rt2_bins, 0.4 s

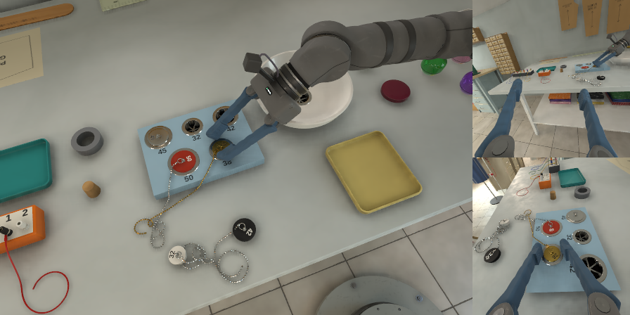R 618 -206 42, 62 53 -58, 65 -76 0, 39. L 489 322 147, 77 -64 -7, -61 -70 -35, 124. Camera 472 110 572, 18 -47 -86, -96 -28 -4

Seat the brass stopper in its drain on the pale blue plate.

0 128 128 129 128 128 128 150 128 128 128 128 128 128 0
